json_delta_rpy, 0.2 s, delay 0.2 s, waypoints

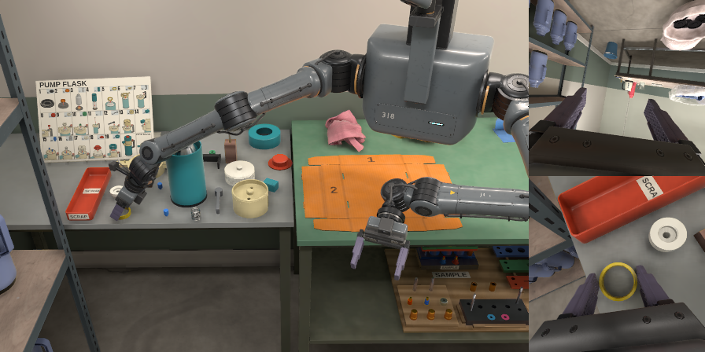R 409 -836 761, 7 -53 -84, -99 -13 0, 62. L 537 20 924, 92 0 -39, 0 100 0, 94. Base. Camera 1534 194 1876, -75 -34 -57, -40 92 -3

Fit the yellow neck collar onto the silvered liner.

{"right": {"position": {"x": 0.0, "y": 0.0, "z": 8.0}, "rotation": {"roll": 0.4, "pitch": 0.3, "yaw": 0.0}, "grip": 0.61}, "left": {"position": {"x": 0.2, "y": -0.3, "z": 0.4}, "rotation": {"roll": -0.1, "pitch": 0.6, "yaw": 0.0}}, "base": {"forward": 0.0, "left": -0.2, "turn_left": 0.0}}
